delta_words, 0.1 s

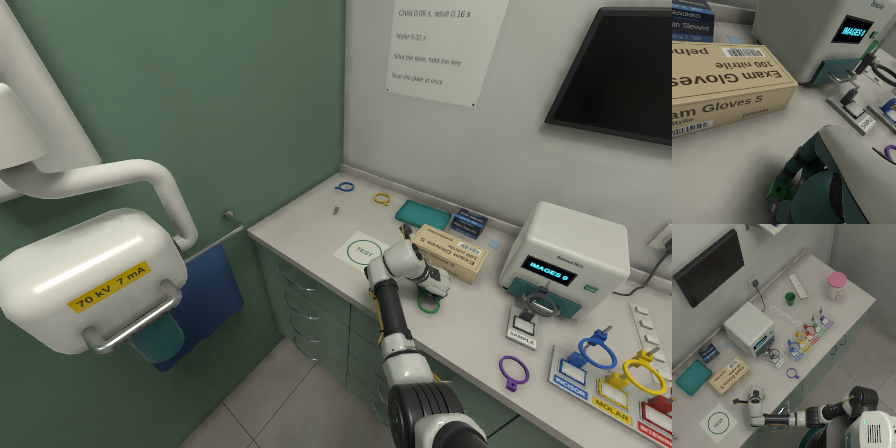R 264 645 486, 1 97 24, 100 1 -6, 3, tips 15 33 124, 16 59 125, 6 43 70, -10 40 62, -21 39 56. Base. Camera 669, 0 64 77, 100 0 0

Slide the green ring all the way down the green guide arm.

R up 13 close 3t501510497i501489497m500500498r500500497l501500498 B500500500
